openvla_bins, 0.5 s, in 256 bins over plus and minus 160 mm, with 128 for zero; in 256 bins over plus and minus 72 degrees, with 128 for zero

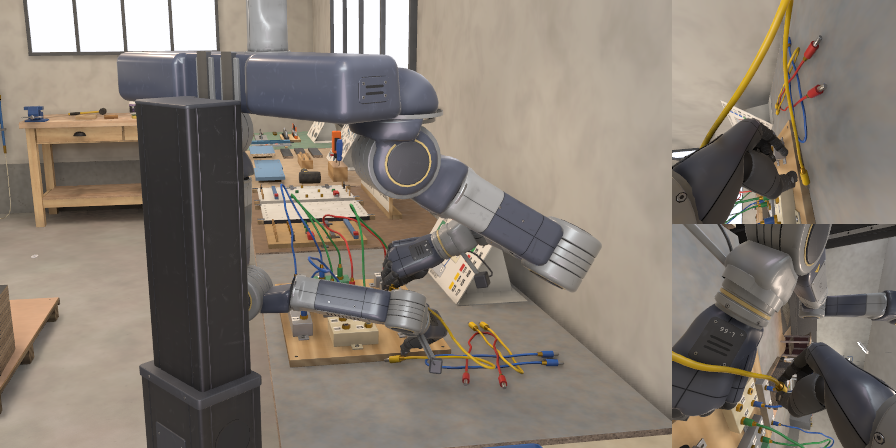R 113 127 1499, -34 54 77, -90 4 -43, 1, tips 10 36 124, 16 58 126, 7 45 62, -10 42 56, -22 42 51. L 159 252 1516, -32 53 79, -85 21 -49, 14, tips 15 -27 124, 16 -67 125, 7 -43 74, -10 -40 66, -21 -39 59. Base. Camera 1524, -1 -97 -25

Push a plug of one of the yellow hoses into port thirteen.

111 128 128 128 128 129 0 128 124 130 127 133 131 128 128 128 128 129 128 128 128 128 128 128 128 128 128 128 36 128 128 128 128 128 128 128 128 128 128 128 128 128 128 128 128 128 128
